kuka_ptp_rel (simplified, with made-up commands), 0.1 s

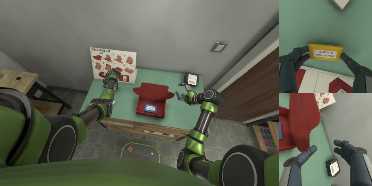R joints 16 -1 115 35 -108 -17, 551 -194 261, 74 49 -45, 61 -22 77, 43, tips 0 -31 146, 12 29 147, -12 30 147. L joints 8 27 49 -41 -79 -71, 616 369 33, 11 3 -99, -25 97 0, 80, tips 0 48 145, 12 -50 146, -12 -49 147. Torso joints 796. Base. Camera 100 12 935, 48 8 -87, 17 -99 0

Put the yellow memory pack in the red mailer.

R: GRIP(43.3)
L: PTP_REL {A1 -1.50, A2 -3.39, A3 6.48, A4 0.15, A5 -2.56, A6 -1.75}
L: GRIP(65.5)
